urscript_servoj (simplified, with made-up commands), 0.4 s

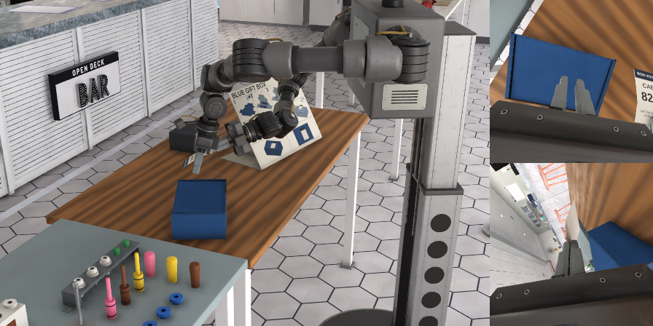R joints 44 40 -104 106 53 -38 -36, 568 -173 157, 91 29 -28, -31 5 -95, 0. L joints 90 -5 -118 70 -60 -6 -12, 607 4 166, 27 0 -96, 1 -100 0, 14. Torso joints 847. Base. Camera 499 1785 924, -2 -92 -39, -100 3 -1
right: servoj([0.7702, 0.6975, -1.8116, 1.8533, 0.9221, -0.6637, -0.6273])
right: rq_move(254)
left: servoj([1.5741, -0.0885, -2.0525, 1.2211, -1.0531, -0.1054, -0.2140])
left: rq_move(222)
set_torso([0.847])
set_base([0.000, 0.000, 0.0000])

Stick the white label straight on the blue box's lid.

right: servoj([0.6514, 0.4220, -1.8438, 1.6868, 1.1735, -0.5598, -0.9236])
right: rq_move(255)
left: servoj([1.5730, -0.0878, -2.0531, 1.2208, -1.0517, -0.1060, -0.2149])
set_base([0.000, 0.000, -0.0003])
